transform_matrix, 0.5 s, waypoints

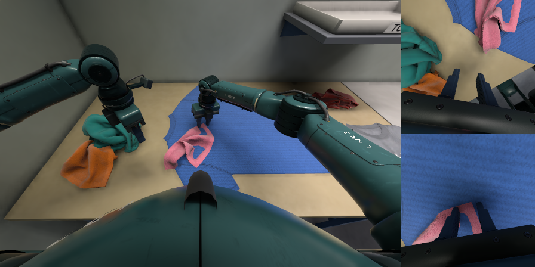R 580 -13 817, 4 9 -100, 37 -92 -7, 34. L 386 192 974, 1 0 -100, -76 -65 0, 34. Base. Head 0 50. Camera 106 0 1310, 64 0 -77, 0 -100 0
right matrix: 0.926 0.375 0.035 0.580 0.371 -0.924 0.090 -0.013 0.066 -0.070 -0.995 0.817; gripper: 0.034
left matrix: 0.654 -0.756 0.007 0.386 -0.756 -0.654 -0.004 0.192 0.007 -0.003 -1.000 0.974; gripper: 0.034
base: 0.000 0.000 0.000
head: -0.001 0.872

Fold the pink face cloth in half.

right matrix: 0.923 0.382 0.036 0.580 0.378 -0.921 0.090 -0.012 0.068 -0.070 -0.995 0.811
left matrix: 0.643 -0.766 0.007 0.385 -0.766 -0.643 0.000 0.192 0.004 -0.006 -1.000 0.974
base: -0.001 0.000 0.000
